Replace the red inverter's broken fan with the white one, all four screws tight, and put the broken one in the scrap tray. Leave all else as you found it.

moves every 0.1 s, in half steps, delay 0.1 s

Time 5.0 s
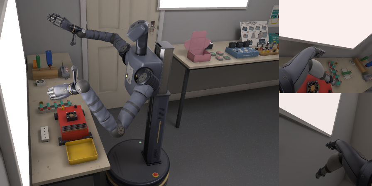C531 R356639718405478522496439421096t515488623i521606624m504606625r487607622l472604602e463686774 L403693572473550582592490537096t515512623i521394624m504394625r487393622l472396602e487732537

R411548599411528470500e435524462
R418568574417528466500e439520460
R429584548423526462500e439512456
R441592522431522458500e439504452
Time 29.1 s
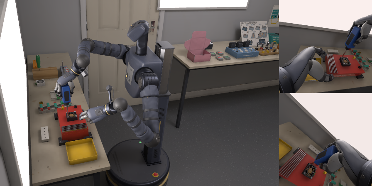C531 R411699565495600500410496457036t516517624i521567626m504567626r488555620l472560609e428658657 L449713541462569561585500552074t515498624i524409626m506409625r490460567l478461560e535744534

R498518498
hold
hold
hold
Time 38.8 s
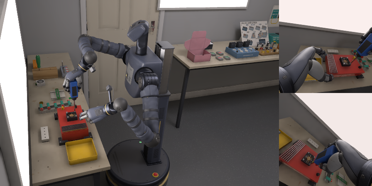C531 R419700581494600499410495457036t517517624i521567626m504567625r488554619l472560609e422657671 L449713541462569561585500552074t515498624i524409626m506409625r490460567l478461560e535744534

R498518500
hold
R500516500
hold
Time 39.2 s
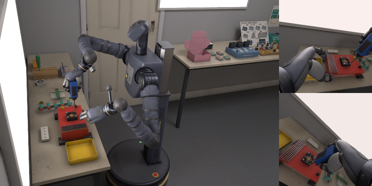C531 R419699581494600499410495457036t517517624i521567626m504567625r488554619l472560609e422657671 L449713541462569561585500552074t515498624i524409626m506409625r490460567l478461560e535744534

hold
hold
hold
hold
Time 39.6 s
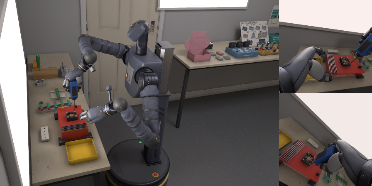C531 R419699581494600499410495457036t517517624i521567626m504567625r488554619l472560609e422656671 L449713541462569561585500552074t515498624i524409626m506409625r490460567l478461560e535744534

hold
hold
Rt501541486
hold
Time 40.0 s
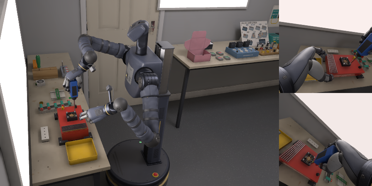C531 R419699581494600499410495457036t517517624i521567626m504567625r488554619l472560609e422656671 L449713541462569561585500552074t515498624i524409626m506409625r490460567l478461560e535744534

R498518500
hold
hold
hold
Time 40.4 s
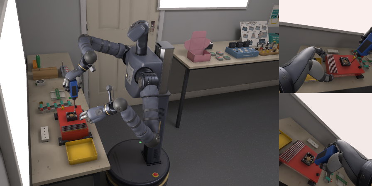C531 R419699581494600499410495457036t516517624i521567626m504567625r488554619l472560609e422656671 L449713541462569561585500552074t515498624i524409626m506409625r490460567l478461560e535744534

hold
R500504502 Lt500503501i500498500m500498500
R500492500
R500478500 Lm500498500
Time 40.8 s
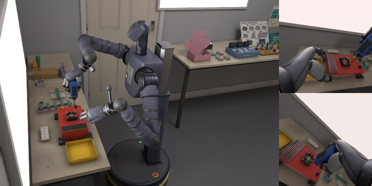C531 R419699581495600500410495457036t516517624i521567626m504567626r488555620l472560609e423656671 L448713541462569561585500552075t515498624i524408626m506408625r490460567l478461560e535744534

R502464502
R502446508
R501434520500502500500
R496452556500506500500e495472548
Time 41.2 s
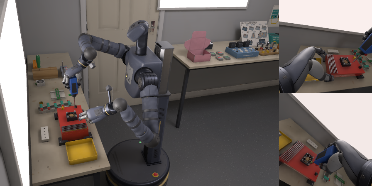C531 R419692581495600500410496457036t516517624i521567626m504567626r488555620l472560609e424653671 L448713541463569562585499552079t515501625i524407626m506407625r490460567l478461560e535744534

R491476592500508500500e482484581 L498502504
R489488610500508500500e479496597 L486504514496502500500
R489492612500508500500e485498598 L473510527494504498500
R489494610500508500500e491502600 L463516533494506496500
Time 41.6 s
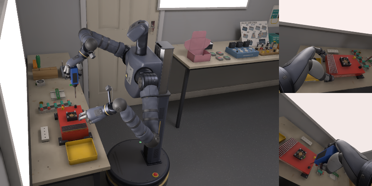C531 R417685599495600500408495461036t516517624i521567626m504567626r488555620l472560609e421650686 L447714542463570561586500552079t515501625i524407626m506406625r490460567l478461560e535744534

R491492608500508498500e495506600 L455518537494508496500e468498495
R491492608502508498500e501508600 L451520541494508496500
R489494610502510500500e509510600 L449520545492508498500
R491494610502510500500e515516602 L449520545492510498500
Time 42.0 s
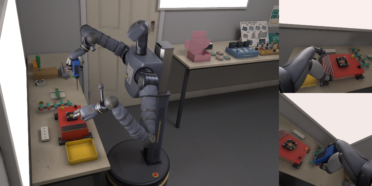C531 R415684623495600500406495467036t516517624i521567626m504567626r488555620l472560609e420651709 L438718550469574560588500547079t515501625i524407626m506406625r490460567l478461560e528743532

R491492608502508498500e521520601 L451520543492510496500
R489492608500508498500e529522603 L451520543492508496500
R489494608500508500500e537524601 L451520543492508498500
R491494606502508500500e543526595 L455518541494506498500
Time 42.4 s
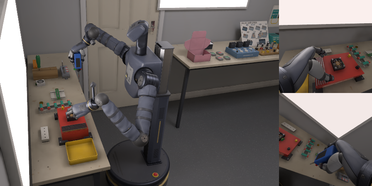C531 R413683647495600500404495474036t516517624i521567626m504567626r488555620l472560609e425655732 L427723560475578557592500540079t515501625i524407626m506406625r490460567l478461560e518742532

R493492600502508500500 L463516533494506498500
R494492578500508500500 L473512525496506498500
R496496554 L480508517
R497496528 L490504506498500500500
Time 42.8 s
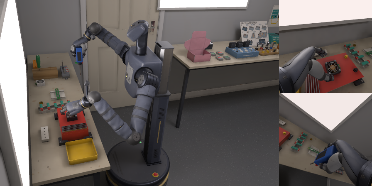C531 R412682669495600500402495480036t516517624i521567626m504567626r488555620l472560609e435661750 L418726568479581555594500535079t515501625i524407626m506406625r490460567l478461560e509742534

hold
R502498498 L502500498500500500500
hold
L500504502
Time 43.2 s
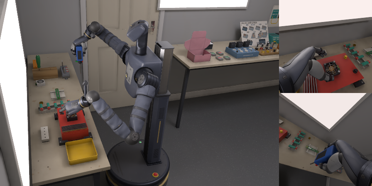C531 R411682673495600500402495480036t516517624i521567626m504567626r488555620l472560609e437663753 L417727569480582554594500535079t515501625i524407626m506406625r490460567l478461560e508742535

L498520510
L497538518
L497542518502500500500
L496540516
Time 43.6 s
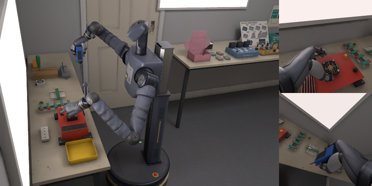C531 R411682673495600501402495480036t516517624i521567626m504567626r488555620l472560609e437663753 L416731571480582554594500535079t515501625i524407626m506406625r490460567l478461560e509744537

L496534512
L496526510
L498516506
hold
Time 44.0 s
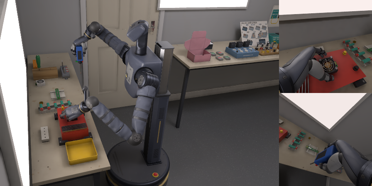C531 R411682673495600501402495480036t516517624i521567626m504567626r488555620l472560609e437663753 L416739574480581555594499535079t515501625i524407626m506406625r490460567l478461560e512747540

hold
hold
Lt500494500i500507500m500508500
Lt500490500i500510500m500512500
Li500510500m500512500
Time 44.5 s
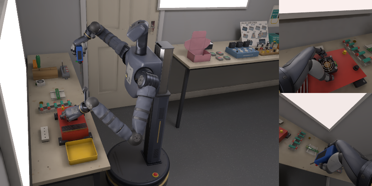C531 R411682673495600501402495480036t516517624i521567626m504567626r488555620l472560609e437663753 L415739574480581555594500535072t515498625i524410626m506410625r490460567l478461560e512748540

Lt500491500i500504500m500505500
Lt500503500i500504500m500504500
Lt500501500i500501500m500501500
Lt500495499i500503499m500504499r500500498l501500498
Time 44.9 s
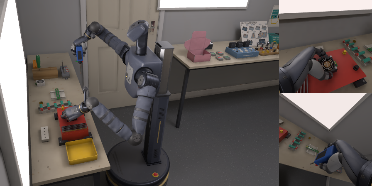C531 R411682673495600501402495480036t516517624i521567626m504567626r488555620l472560609e437663753 L415739574480581555594500535059t515493625i524418626m506419625r490460567l478461560e512748540

Lt500487499i499505499m500506498r500500497l501500497
L500494500t500486499i499506499m500507498
L500486500t501485499i499508500m500510499r500500497l501500497
L502470500r500500497
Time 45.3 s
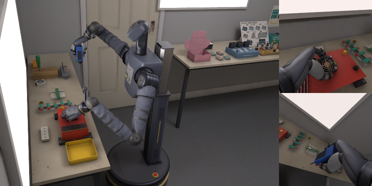C531 R411682672495600501402495480036t516517624i521567626m504567626r488555620l472560609e437663753 L415739574480581555594500535056t515491624i523420625m506420625r490460564l479461557e512747540

L502454498r500500497l500500498
L509452478r500500497l500500498
L524466445
L538482421t501484499r500500497l500499498
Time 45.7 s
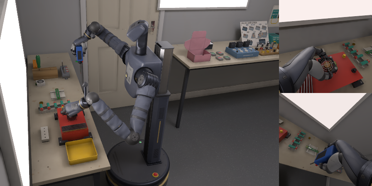C531 R411682673495600500402495480036t516517624i521567626m504567626r488555620l472560609e437663753 L417730571480581555594500535055t515491625i523421626m506421626r490460560l479461554e509744537

L542494411e555488474
L541500409
L540500411r499499498l500499498
L540500411
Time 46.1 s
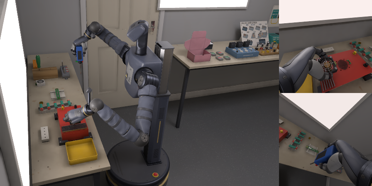C531 R411682672495600501402495480036t516517624i521567626m504567626r488555620l472560609e437663753 L426729551480581555594500535055t515491625i523421626m506421626r491460558l479460553e520741531

L540500411
L539500409i500506499r500498499l500499499
Rt503541486r500499500 L541500409e528488491
L536516423
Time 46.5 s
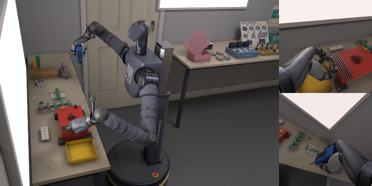C531 R411682672495600501402495480036t516517624i521567626m504567626r488555620l472560609e437663753 L434729530480581555594500535055t515491625i523421626m506421626r490459556l478459551e529737527

L524544445500498500500
L515558468
L506552488
L502534498
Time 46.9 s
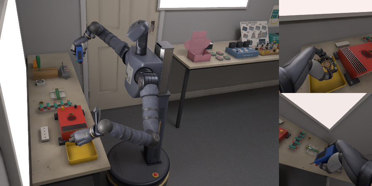C531 R411682672495600501402495480036t516517624i521567626m504567626r488555620l472560609e437663753 L439738520479581555593500536055t515491625i524421625m506421626r490458556l478458551e535739529

L500514500
hold
hold
L500522506496500498500
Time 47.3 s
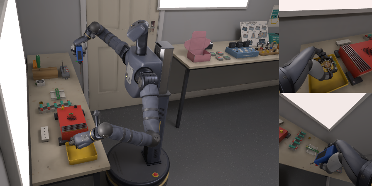C531 R411682672495600501402495480036t516517624i521567626m504567626r488555620l472560609e437663753 L439741520479581555593500536055t515491625i524421625m506421626r490458556l478458551e536740530

L498548510
L498556508498500500500
L500550502498500500500
L502538500
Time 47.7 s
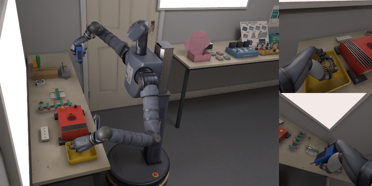C531 R411682672495600501402495480036t516517624i521567626m504567626r488555620l472560609e437663753 L438751521480582553593500536055t515491625i524421625m506421626r490458556l478458551e537743533

L502526500
L500512500
hold
hold
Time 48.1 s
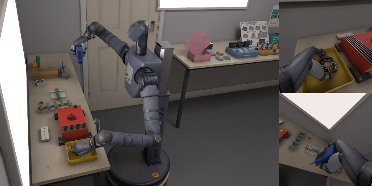C531 R411682672495600501402495480036t516517624i521567626m504567626r488555620l472560609e437663753 L438756521480583553593500536055t515491625i524421625m506421626r490458556l478458551e538745536

Lt501488499i500505499m500507498r500499500
Lt500496500i500502500m500502500
Lt500501500i500499500m500499500r500501500
Lt500502500i500498500m500498500r500501500
Lt500503500i500496500m500497500
Lt500504500i500495500m500496500
Lt500510500i500487500m500487500r500500503l500502504
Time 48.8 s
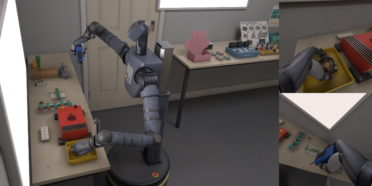C531 R411682672495600501402495480036t516517624i521567626m504567626r488555620l472560609e437663753 L438756521480583553593500536060t515494624i524419625m506419626r490458556l478458551e538745536

Lt500506500r500501503l500501503
Lt500503500r500501507l501502506
Li500498500l501501503
L502496500l500500502
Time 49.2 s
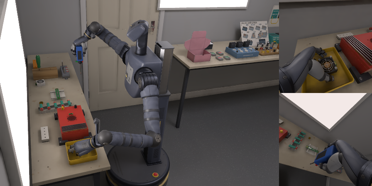C531 R411682672495600501402495480036t516517624i521567626m504567626r488555620l472560609e437663753 L438756521480583553593500536080t515501625i524406625m506407626r490459560l478460554e538745536

L504476492r500500502l500500502
L506452486r500500502
L506434488500496500500r500500502
L504428492498488498500r500500502l500500502
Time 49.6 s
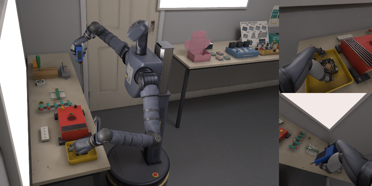C531 R411682672495600501402495480036t516517624i521567626m504567626r488555620l472560609e437663753 L439750519480583553593500536079t515501625i524406625m506406626r490460564l478460558e538743533

L496424504496478498500
L490426516494470496500
L485434526492468496500e482484483
L479444533494466496500l501500500
